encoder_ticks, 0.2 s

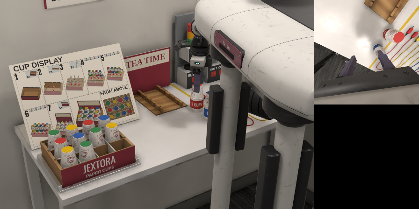R joints 57 98 -83 121 -79 91 3, 652 35 164, 1 1 -100, 88 -47 0, 64. Torso joints 633. Base. Camera -751 534 869, 86 -21 -47, -25 -97 -1
2691,3164,1105,3419,1144,3085,2080,64,633,0,0,2048

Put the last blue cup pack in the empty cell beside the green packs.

2737,3156,1095,3381,1129,3090,1995,64,633,0,0,2048
